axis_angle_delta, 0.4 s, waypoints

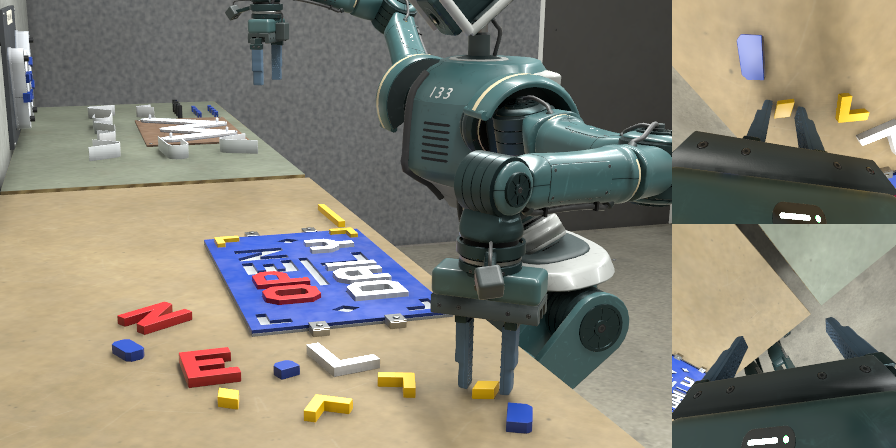R 301 -474 230, 0 0 -100, -51 -86 0, 110. L 310 668 19, 0 0 -100, 78 -62 0, 33. Base. Camera 711 1513 422, -26 -93 -25, -96 27 0

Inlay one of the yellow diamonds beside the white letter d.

left position: 0.0 0.0 0.0; rotation: -0.27 -0.96 0.01 0.5; gripper: 1.6
